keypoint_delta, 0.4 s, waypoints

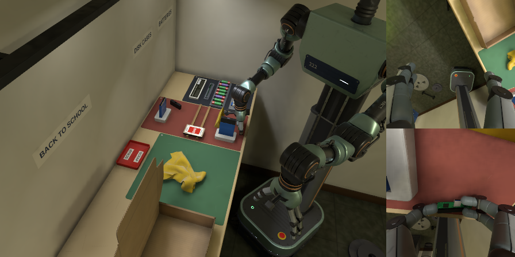R 314 1088 1202, 16 99 4, 4 -4 100, 38, tips 0 -29 129, 12 25 130, -12 28 129. L 285 771 487, 0 100 0, -62 0 79, 126, tips 0 75 145, 12 -74 147, -12 -74 147. Base. Camera 1090, 4 67 74, 100 -6 0

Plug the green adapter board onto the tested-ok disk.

R500483501500499513499501484t500505499i500496499m500497500 L500500500 B500500500
